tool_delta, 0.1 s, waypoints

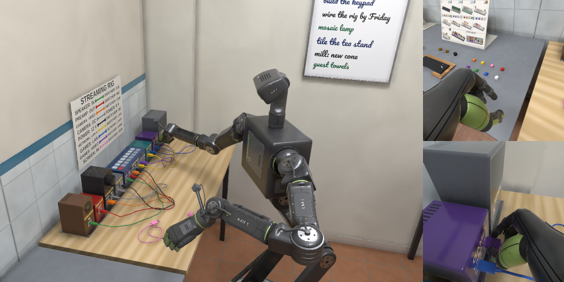R -287 972 2051, -55 82 17, 28 -1 96, 5, tips 11 38 123, 14 71 125, 7 45 62, -10 43 56, -22 42 51. L -102 845 1009, -28 87 40, 83 1 56, 10, tips 15 -29 124, 15 -65 126, 6 -43 74, -10 -40 66, -21 -39 59. Base. Camera 1826, 2 42 91, 100 -4 0

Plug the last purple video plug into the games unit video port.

R500499503500500500502t501498500i500501500m500500500r500500500l501499500 L501499501500500499499t499499500i500500500m500501499r500500498l500500500 B500500500
